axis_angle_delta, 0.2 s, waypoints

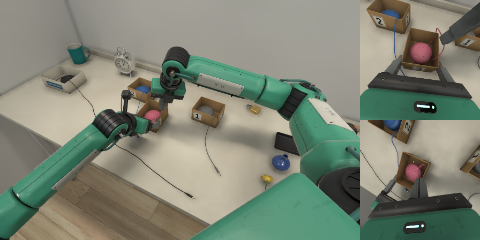R 626 -237 877, 29 14 -95, -32 -92 -24, 1. L 634 -169 824, 47 -61 -64, -79 -61 0, 88. Camera 126 -40 1351, 61 -33 -72, -48 -88 0

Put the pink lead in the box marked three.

right position: 1.0 1.4 0.3; rotation: -0.01 -0.14 0.99 19.2; gripper: 0.0
left gripper: 8.3
